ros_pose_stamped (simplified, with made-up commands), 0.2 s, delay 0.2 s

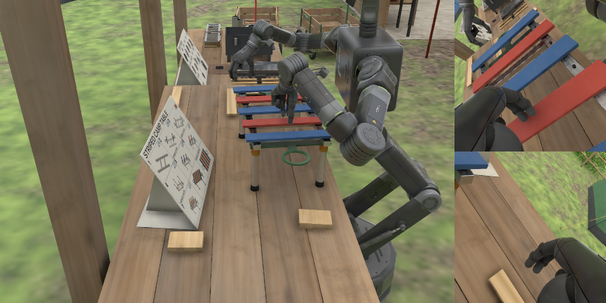R 450 -278 981, 0 -2 -100, 91 41 -1, 59, tips 15 10 125, 24 83 126, 6 84 126, -10 40 66, -21 39 60. L 314 261 1047, 0 10 -99, -9 99 10, 58, tips 15 -10 124, 24 -83 125, 6 -84 125, -10 -40 66, -22 -39 60. Base. Camera 507 1628 1717, 1 -86 -51, -100 0 -1
right_pose: {position: {x: 0.4499, y: -0.2781, z: 0.9805}, orientation: {x: 0.544, y: 0.839, z: -0.008, w: 0.007}}
right_gripper: {position: 0.0586}
right_thumb: {thumb_x: 0.0146, thumb_y: 0.0100, thumb_z: 0.1246}
right_index: {index_x: 0.0237, index_y: 0.0835, index_z: 0.1255}
right_middle: {middle_x: 0.0063, middle_y: 0.0836, middle_z: 0.1256}
right_ring: {ring_x: -0.0095, ring_y: 0.0401, ring_z: 0.0660}
right_little: {little_x: -0.0209, little_y: 0.0388, little_z: 0.0595}
left_pose: {position: {x: 0.3137, y: 0.2605, z: 1.0473}, orientation: {x: 0.043, y: -0.998, z: -0.051, w: 0.000}}
left_gripper: {position: 0.0584}
left_thumb: {thumb_x: 0.0148, thumb_y: -0.0102, thumb_z: 0.1244}
left_index: {index_x: 0.0239, index_y: -0.0835, index_z: 0.1251}
left_middle: {middle_x: 0.0064, middle_y: -0.0836, middle_z: 0.1253}
left_ring: {ring_x: -0.0102, ring_y: -0.0400, ring_z: 0.0659}
left_little: {little_x: -0.0217, little_y: -0.0388, little_z: 0.0597}
base: {forward: 0.0000, left: 0.0000, turn_left: 0.000}

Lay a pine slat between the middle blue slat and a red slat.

right_pose: {position: {x: 0.4884, y: -0.3643, z: 0.8955}, orientation: {x: 0.695, y: 0.719, z: 0.006, w: 0.011}}
right_gripper: {position: 0.0589}
right_thumb: {thumb_x: 0.0147, thumb_y: 0.0101, thumb_z: 0.1246}
right_index: {index_x: 0.0237, index_y: 0.0834, index_z: 0.1255}
right_middle: {middle_x: 0.0063, middle_y: 0.0834, middle_z: 0.1256}
right_ring: {ring_x: -0.0095, ring_y: 0.0402, ring_z: 0.0660}
right_little: {little_x: -0.0207, little_y: 0.0387, little_z: 0.0595}
left_pose: {position: {x: 0.3137, y: 0.2604, z: 1.0472}, orientation: {x: 0.043, y: -0.998, z: -0.051, w: 0.000}}
left_gripper: {position: 0.0588}
left_thumb: {thumb_x: 0.0147, thumb_y: -0.0103, thumb_z: 0.1244}
left_index: {index_x: 0.0239, index_y: -0.0836, index_z: 0.1250}
left_middle: {middle_x: 0.0064, middle_y: -0.0837, middle_z: 0.1251}
left_ring: {ring_x: -0.0103, ring_y: -0.0400, ring_z: 0.0658}
left_little: {little_x: -0.0215, little_y: -0.0388, little_z: 0.0598}
